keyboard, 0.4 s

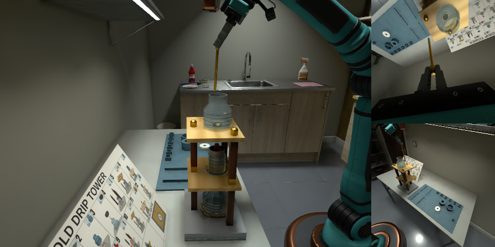R 98 -1 716, -51 85 14, -26 0 -97, 12. Camera 562, -1 33 94, 100 2 0

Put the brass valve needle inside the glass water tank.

> r8 s63 x4
